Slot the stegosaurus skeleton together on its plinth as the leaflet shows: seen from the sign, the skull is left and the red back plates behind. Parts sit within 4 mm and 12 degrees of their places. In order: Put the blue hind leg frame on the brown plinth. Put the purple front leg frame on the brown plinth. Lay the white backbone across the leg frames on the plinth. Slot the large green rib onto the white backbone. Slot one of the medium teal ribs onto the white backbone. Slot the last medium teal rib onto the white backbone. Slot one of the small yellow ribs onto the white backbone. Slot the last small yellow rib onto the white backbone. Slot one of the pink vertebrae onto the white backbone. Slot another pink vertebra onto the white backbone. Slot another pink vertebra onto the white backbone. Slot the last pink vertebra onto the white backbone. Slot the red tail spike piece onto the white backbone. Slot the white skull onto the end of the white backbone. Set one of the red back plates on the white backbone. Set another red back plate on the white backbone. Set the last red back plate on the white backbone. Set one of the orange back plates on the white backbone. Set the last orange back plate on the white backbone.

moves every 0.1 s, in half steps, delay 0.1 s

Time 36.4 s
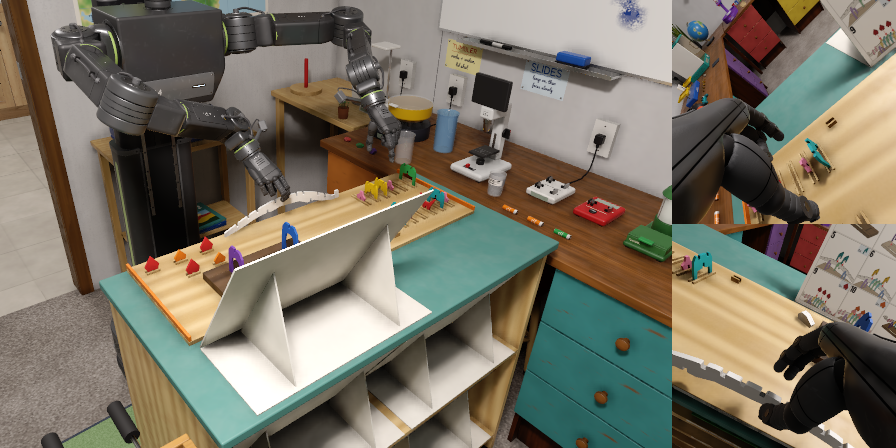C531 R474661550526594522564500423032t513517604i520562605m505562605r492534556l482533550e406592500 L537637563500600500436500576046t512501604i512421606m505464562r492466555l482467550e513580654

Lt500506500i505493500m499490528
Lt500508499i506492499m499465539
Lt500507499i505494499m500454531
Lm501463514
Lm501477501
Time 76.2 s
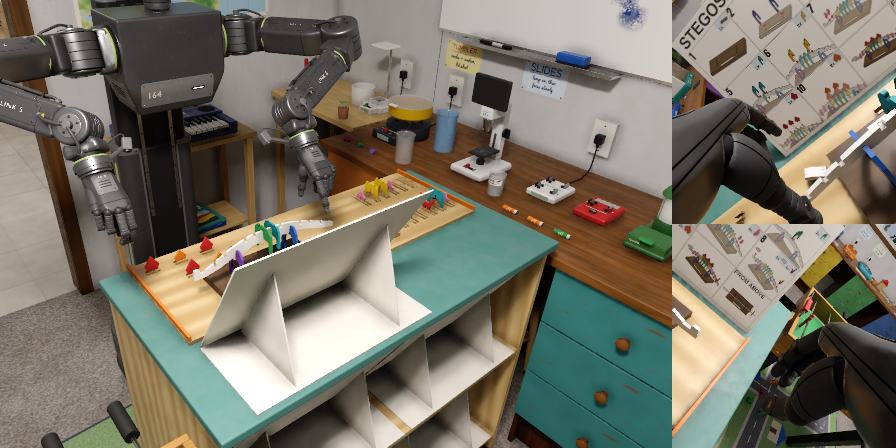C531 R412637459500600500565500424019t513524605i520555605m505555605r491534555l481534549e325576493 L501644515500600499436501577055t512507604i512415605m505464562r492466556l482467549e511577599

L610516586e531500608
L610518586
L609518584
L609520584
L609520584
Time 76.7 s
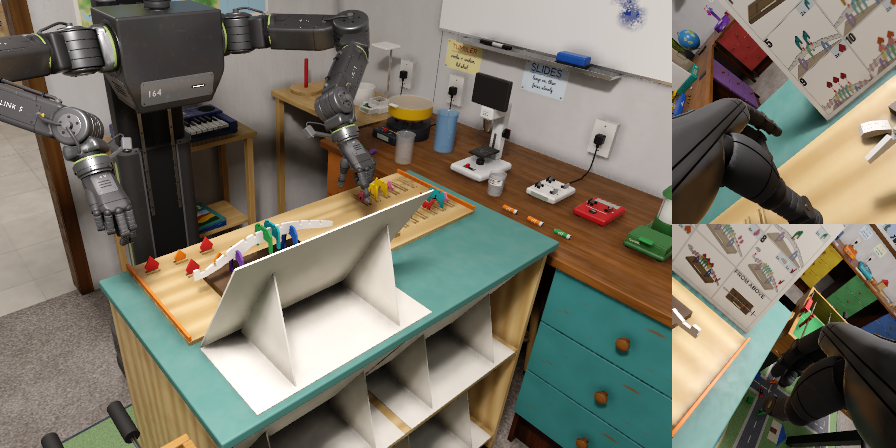C531 R412637459500600500565500424019t513524605i520555605m505555605r491534555l481534549e325576493 L522647530500600499436501577056t512507604i512415605m505464562r492466556l482467550e516577616

L610524586502500499500e503508585
L610524586e500508575
L610524586e498508567
L609526584502500499500e496510559
L609528584e494510549
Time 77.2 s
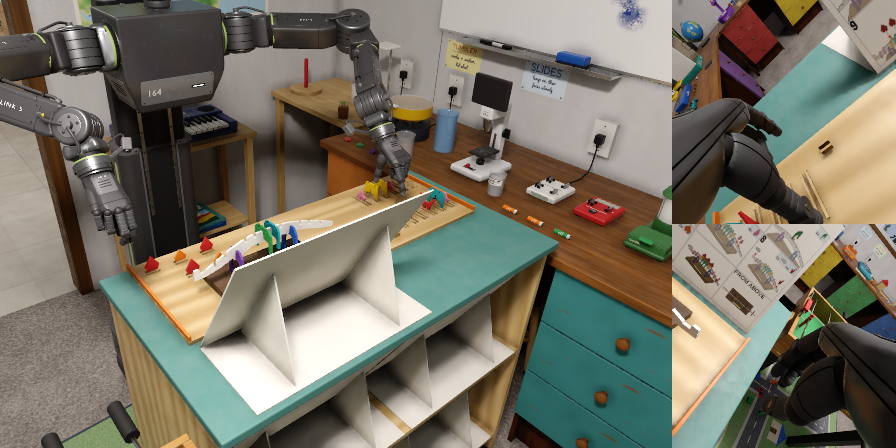C531 R412637459500600500565500424019t513524605i520555605m505555605r491534555l481534549e325576493 L544652548500600500436500577056t512507604i512415605m505464562r492466556l482467550e517579632

L609530584e496514539
L609530584e494516531
L608532582
L605536580502500499500
L587536569
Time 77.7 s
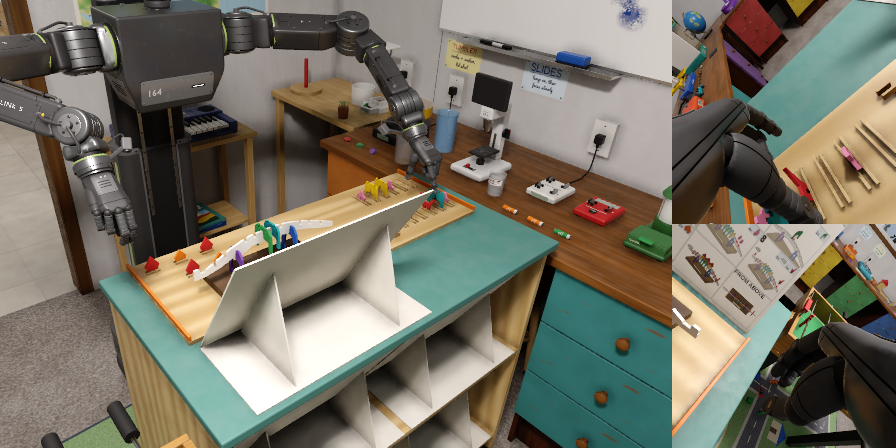C531 R412637459500600500564500424019t513524605i520555605m505555605r491534555l481534549e325576493 L569659566499600500436499577056t512507604i512415605m505464562r492466556l482467550e516583639

L566534551
L539524529
L518514513
hold
hold
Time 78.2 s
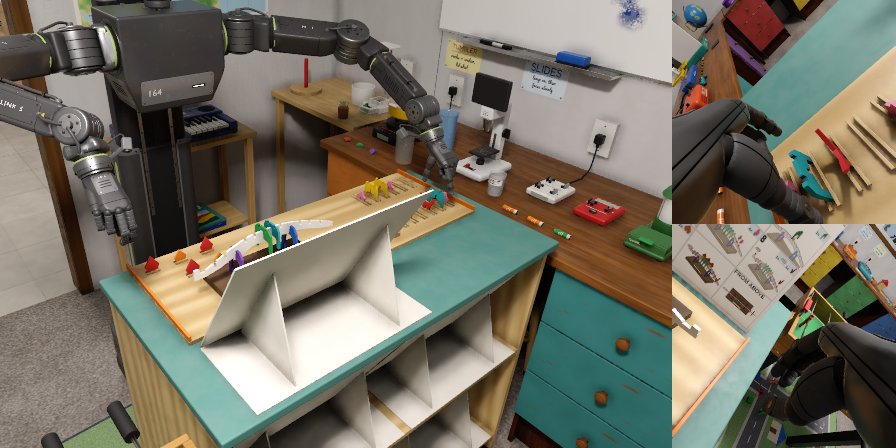C531 R412637459500600500564500424019t513524605i520555605m505555605r491534555l481534549e325576493 L578663573500600501436499577056t512507604i512415605m505464562r492466556l482467550e516588638

hold
hold
L499518498t500494500i500507500
L498532496t500488500i500513500
L498538496t500488500i500513500
L498532496t500489500i500506500
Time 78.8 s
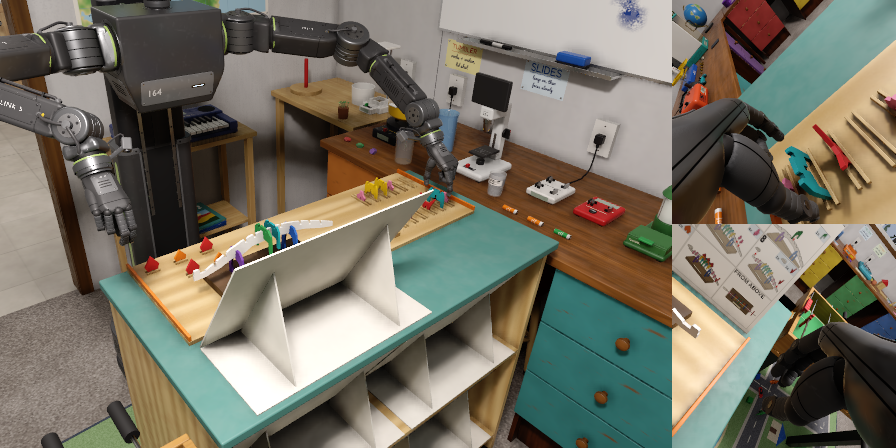C531 R412637459500600500564500424019t513524605i520555605m505555605r491534555l481534549e325576493 L578666573500600501436499577042t512499605i512425605m505464562r492466556l482467550e516589637

L498522496t500495500i500505500
Lt500499500i500502500
Lt501496500i501506500m500500499r500500499
Lt501494500i501506500m500500497r500500497l501499498
Lt501493500i501506500
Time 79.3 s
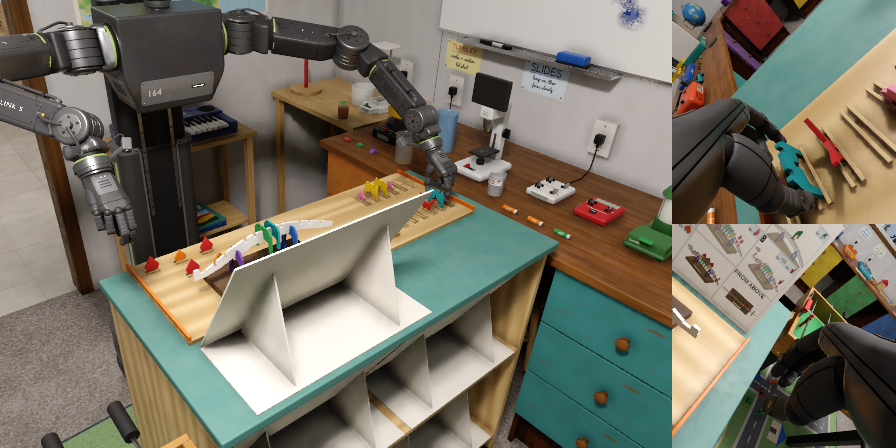C531 R412637459500600500564500424019t513524605i520555605m505555605r491534555l481534549e325576493 L578669573500600501436500577033t513493605i513431605m505463561r492466554l482467549e516591636

Lt500493500m500500497
Li500506500m500500497r500500498l500500498
Lr500500498
L499496498m500500498r500500498l500500498
L496486497
L492462493
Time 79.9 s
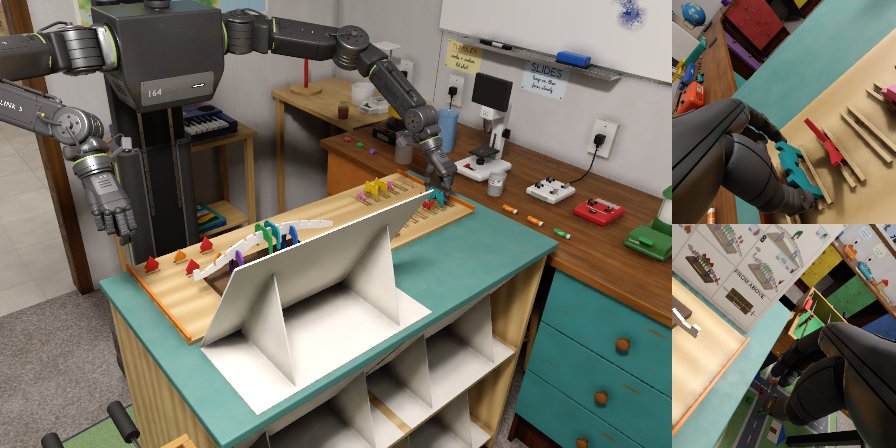C531 R412637459500600500564500424019t513524605i520555605m505555605r491534555l481534549e325576493 L578669573500600501436499577032t513492605i512431605m505463556r492466551l482467546e516591636

L482434484r499499499l500499499e498456526
L463412470
L443404454
L424408439
L412416429500500500500
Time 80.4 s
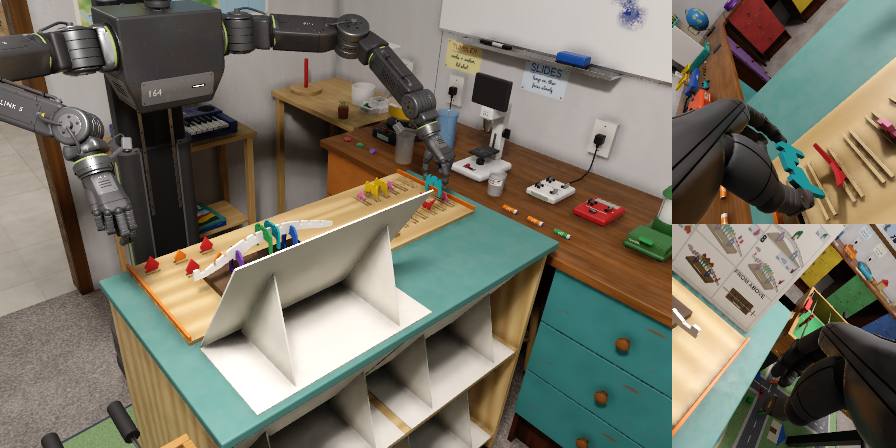C531 R412637459500600500564500424019t513524605i520555605m505555605r491534555l481534549e325576493 L572654568500600500436500577032t513492605i512431605m505463556r491465550l482466545e516581641

L406424423
L402434419e500468491
L397440415e500466479
L394446414e502470470
L393452412e501470461
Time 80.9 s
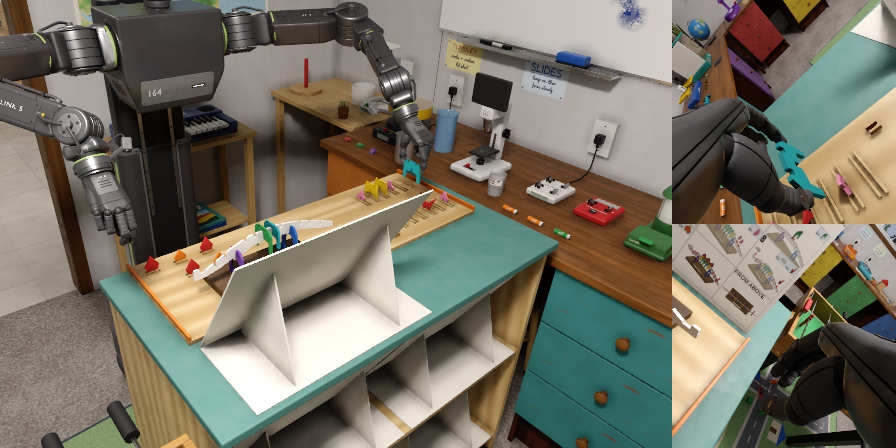C531 R412637459500600500564500424019t513524605i520555605m505555605r491534555l481534549e325576493 L555641555501600500436500577032t513492605i512431605m505463556r491465550l482466545e516575640

L393458412e501472452
L392462410498500501500e500472441
L391466411e498474433
L391470411e494472426
L390474410
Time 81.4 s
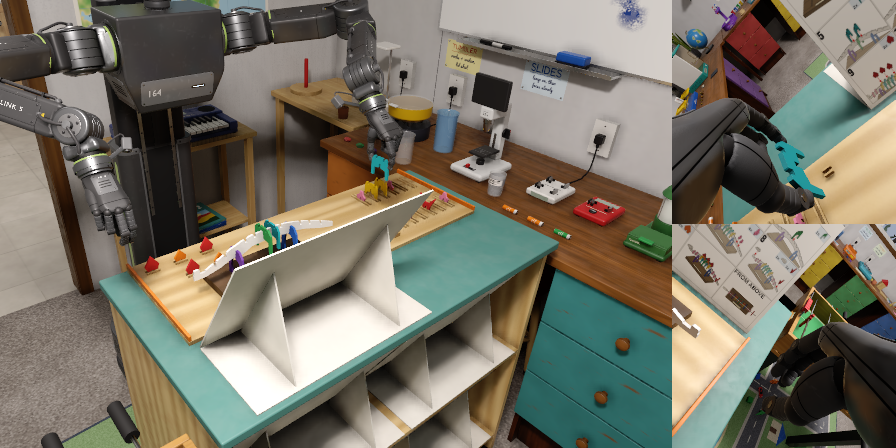C531 R412637459500600500564500424019t513524605i520555605m505555605r491534555l481534549e325576493 L533632538501600500436500577032t513492605i512431605m505463556r491465550l482466545e516569628

L390478410
L389484408
L389488408e474482402
L389492408e467484397
L387498409e460488397
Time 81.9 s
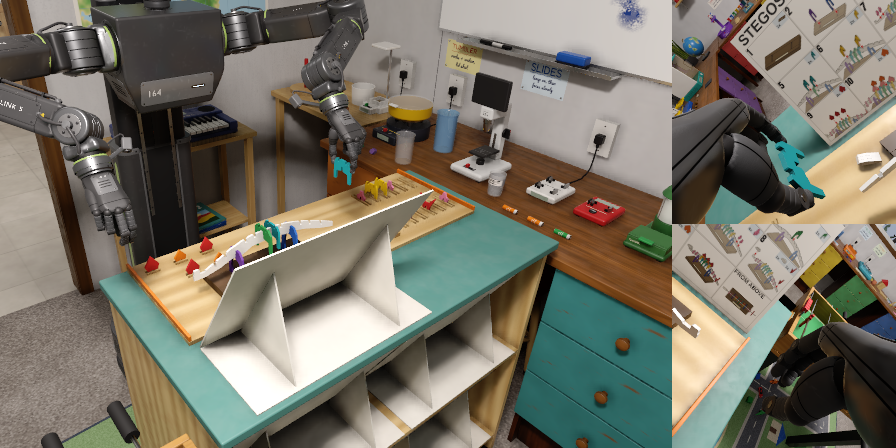C531 R412637459500600500564500424019t513524605i520555605m505555605r491534555l481534549e325576492 L508627519500600500436500577032t513492605i512431605m505463556r491465550l482466545e511564604

L387504409e455498397
L387512409e448504396
L390520410e442512397
L392532410e437522400
L394548414e432532405
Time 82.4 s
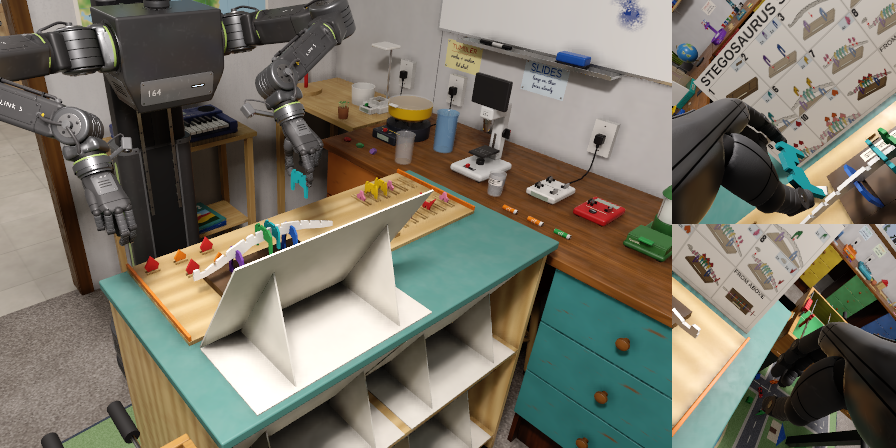C531 R412637458500600500564500424019t513524605i520555605m505555605r491534555l481534549e325576492 L487628503500600500436500577032t513492605i512431605m505463556r491465550l482466545e502564586

L406568423e432542412
L422586435
L446590454
L469580471
L485556485
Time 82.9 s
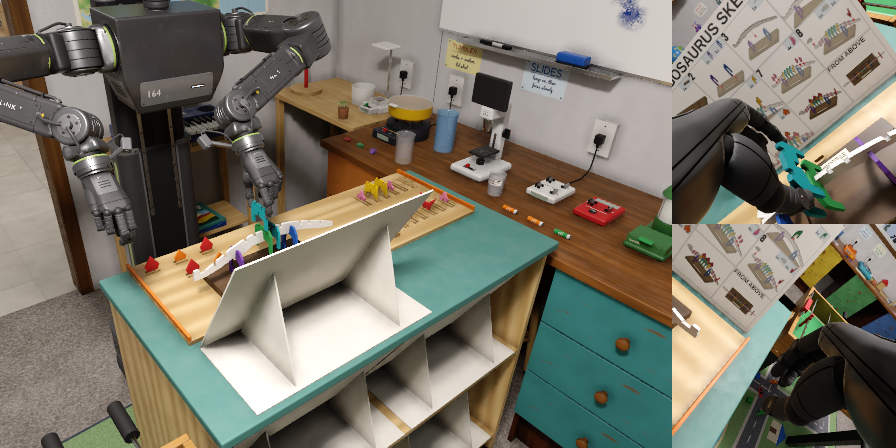C531 R411637458500600500564500424019t513524605i520555605m505555605r491534555l481534549e325576492 L469640489500600500436500577032t513492605i512431605m505463556r491465550l482466545e488573569

hold
hold
L501506497500498500500
hold
hold
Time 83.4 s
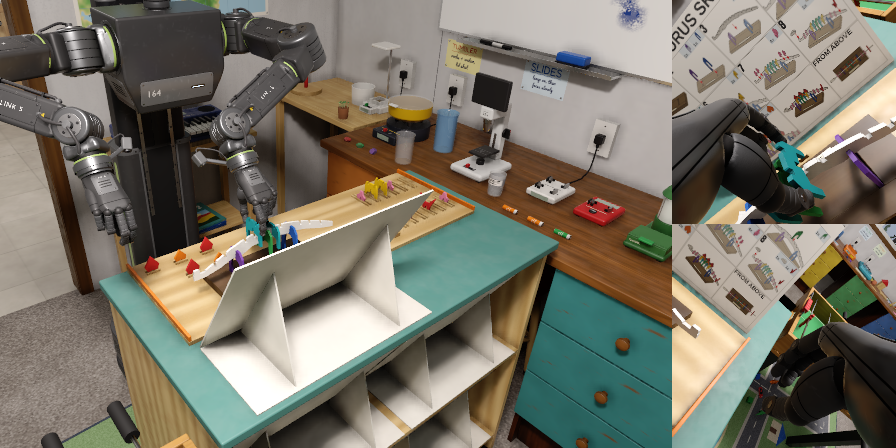C531 R412637459500600500565500424019t513524605i520555605m505555605r491534555l481534549e325576492 L467647488500600500436500576032t513492605i512431605m505463556r491465550l482466545e486577567

hold
hold
L501506497
L501508497
L501512497
L498514496
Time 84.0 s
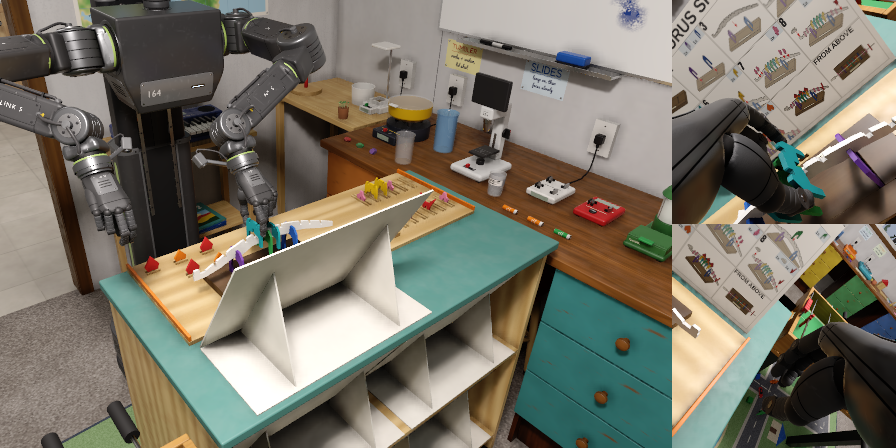C531 R412637459500600500564500424019t513524605i520555605m505555605r491534555l481534549e325576492 L467648488500600500435500576032t513492605i512431605m505463556r491465550l482466545e486578567

L498516496
L498516496
L501516497
L501514497
L501514497
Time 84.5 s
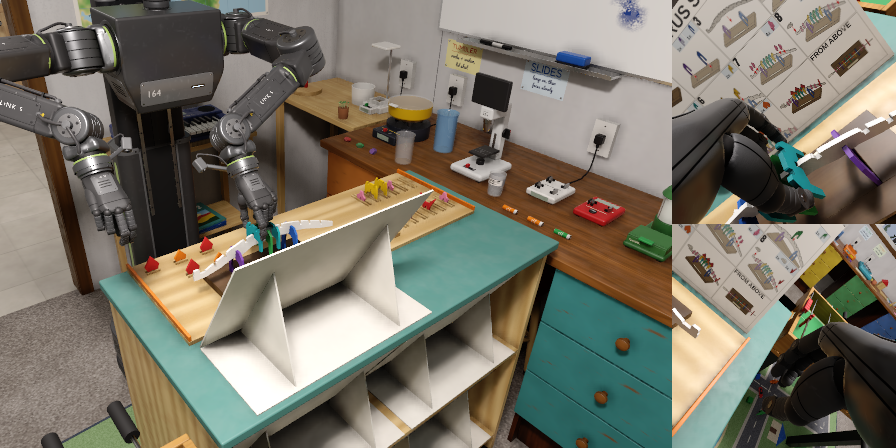C531 R412637459500600500564500424019t513524605i520555605m505555605r491534555l481534549e325576492 L467651488500600500435500576032t513492605i512431605m505463556r491465550l482466545e486580567

L500514496
L500514496
L500512496
hold
L501506497
